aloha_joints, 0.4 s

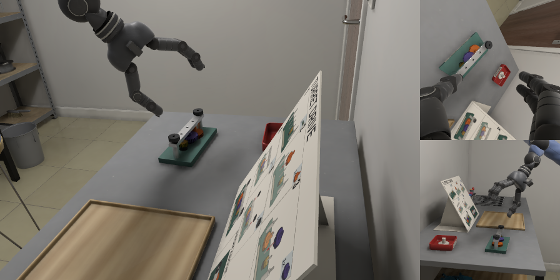R joints 129 31 -110 129 -62 -12 164, 720 -18 1006, 59 21 -78, 71 32 62, 119, tips 0 -72 177, 15 71 179, -15 70 178. Torso joints 504. Base. Camera 795 -805 1282, -1 88 -48, 100 -4 -8
[2.243, 0.548, -1.918, 2.246, -1.078, -0.209, 2.855, 0.78, 0.000, -0.072, 0.177, 0.015, 0.071, 0.179, -0.015, 0.070, 0.178, 0.504, 0.000, 0.000, 0.000]

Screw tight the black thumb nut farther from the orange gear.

[2.223, 0.536, -1.933, 2.329, -1.043, -0.516, 2.817, 0.79, 0.000, -0.072, 0.177, 0.015, 0.071, 0.178, -0.015, 0.071, 0.179, 0.504, 0.000, 0.000, 0.000]
